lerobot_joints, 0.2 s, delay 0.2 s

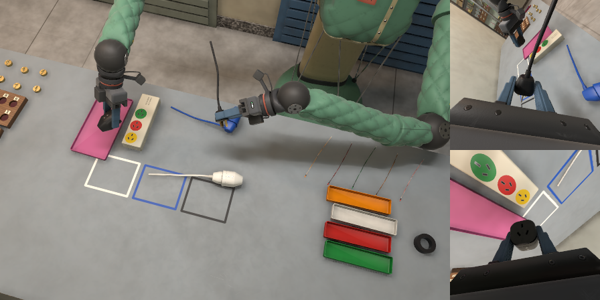R joints 76 86 -69 91 -98 68 50, 749 -801 129, 49 -8 -87, 63 73 29, 44. L joints 73 -2 -67 91 -120 47 -56, 716 -463 203, 22 -88 -41, -46 28 -84, 36. Torso joints 557. Camera 1228 -395 1112, -41 -4 -91, -17 98 3
{"right_j1.pos": 76.0, "right_j2.pos": 86.3, "right_j3.pos": -69.3, "right_j4.pos": 91.1, "right_j5.pos": -98.3, "right_j6.pos": 67.7, "right_j7.pos": 50.1, "right_grip.pos": 40, "left_j1.pos": 72.5, "left_j2.pos": -1.9, "left_j3.pos": -67.4, "left_j4.pos": 90.7, "left_j5.pos": -120.3, "left_j6.pos": 47.0, "left_j7.pos": -56.5, "left_grip.pos": 33, "t1.pos": 557.1}

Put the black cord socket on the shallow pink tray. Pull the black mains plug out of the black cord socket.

{"right_j1.pos": 72.1, "right_j2.pos": 87.2, "right_j3.pos": -71.3, "right_j4.pos": 89.6, "right_j5.pos": -111.2, "right_j6.pos": 63.2, "right_j7.pos": 44.5, "right_grip.pos": 31, "left_j1.pos": 72.0, "left_j2.pos": -3.1, "left_j3.pos": -68.3, "left_j4.pos": 88.7, "left_j5.pos": -120.9, "left_j6.pos": 45.0, "left_j7.pos": -58.5, "left_grip.pos": 24, "t1.pos": 557.2}
